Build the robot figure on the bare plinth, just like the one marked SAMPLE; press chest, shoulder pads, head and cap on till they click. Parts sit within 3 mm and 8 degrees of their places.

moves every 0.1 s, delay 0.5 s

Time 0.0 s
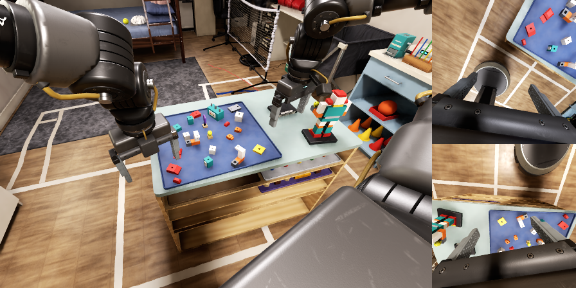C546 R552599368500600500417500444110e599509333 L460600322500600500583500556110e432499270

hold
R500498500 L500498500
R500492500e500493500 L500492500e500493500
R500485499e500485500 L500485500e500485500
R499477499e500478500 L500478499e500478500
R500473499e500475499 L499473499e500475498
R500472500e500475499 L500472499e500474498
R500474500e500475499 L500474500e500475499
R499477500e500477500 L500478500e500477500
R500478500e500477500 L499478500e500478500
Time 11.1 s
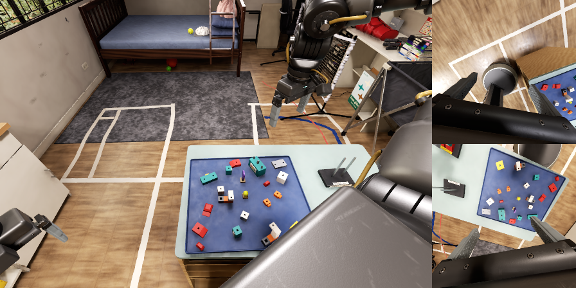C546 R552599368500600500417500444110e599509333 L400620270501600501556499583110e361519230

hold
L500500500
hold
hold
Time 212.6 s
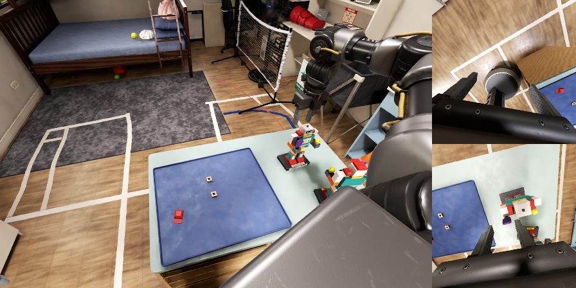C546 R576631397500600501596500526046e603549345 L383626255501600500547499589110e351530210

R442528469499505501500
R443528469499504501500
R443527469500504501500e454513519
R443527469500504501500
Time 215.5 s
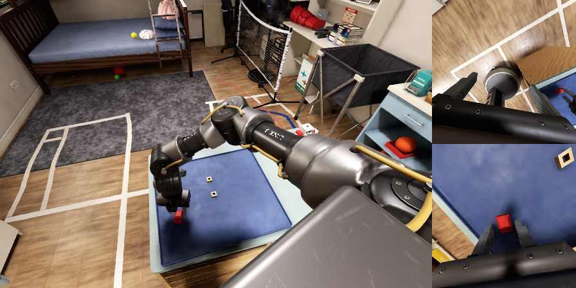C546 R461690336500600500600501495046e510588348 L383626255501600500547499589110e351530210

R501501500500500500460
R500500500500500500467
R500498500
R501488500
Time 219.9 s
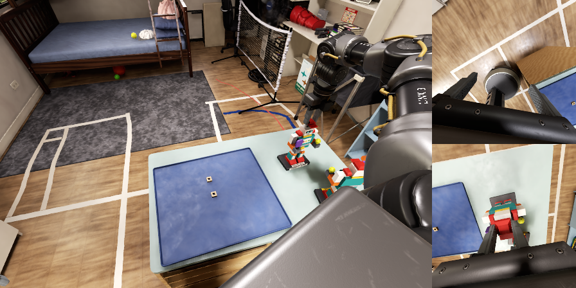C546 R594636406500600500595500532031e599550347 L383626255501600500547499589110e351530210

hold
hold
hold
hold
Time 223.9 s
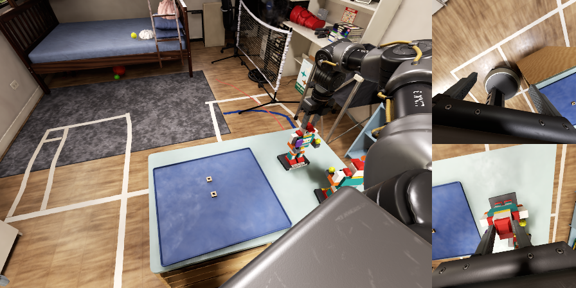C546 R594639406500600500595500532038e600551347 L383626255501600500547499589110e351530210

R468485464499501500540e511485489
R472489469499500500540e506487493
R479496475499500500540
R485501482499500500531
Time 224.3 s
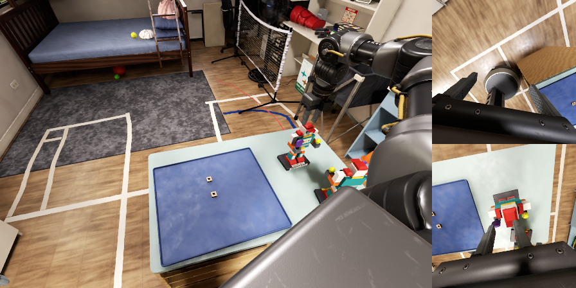C546 R587629398500600501595500532038e608548342 L383626255501600500547499589110e351530210

hold
R498501497
hold
hold
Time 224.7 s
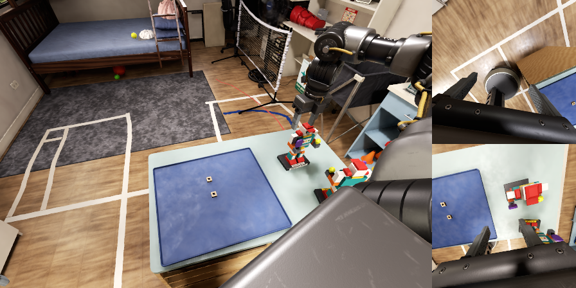C546 R575623385500600501595499532076e611544338 L383626255501600500547499589110e351530210

hold
hold
hold
hold
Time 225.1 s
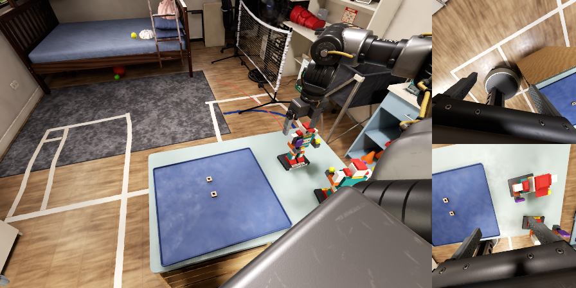C546 R572624382500600500595500532100e611544338 L383626255501600500547499588110e351530210

hold
hold
hold
hold
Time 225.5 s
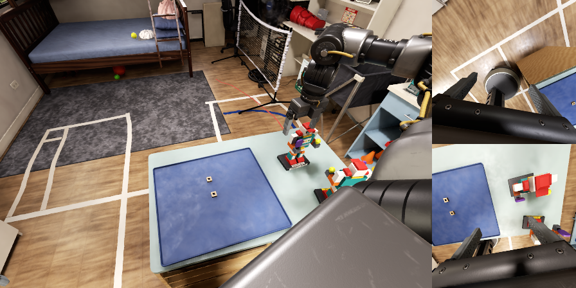C546 R572624382500600500595500532100e611544338 L383626255501600500547499589110e351530210

hold
hold
hold
hold
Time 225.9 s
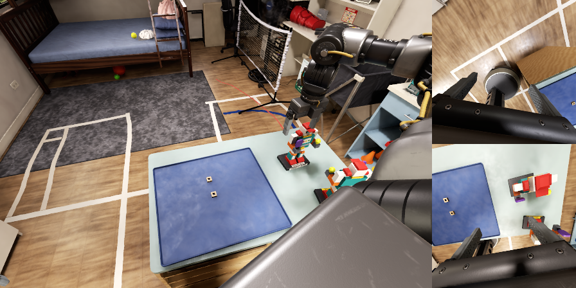C546 R572624382500600500595500532100e611544338 L383626255501600500547499589110e351530210

done
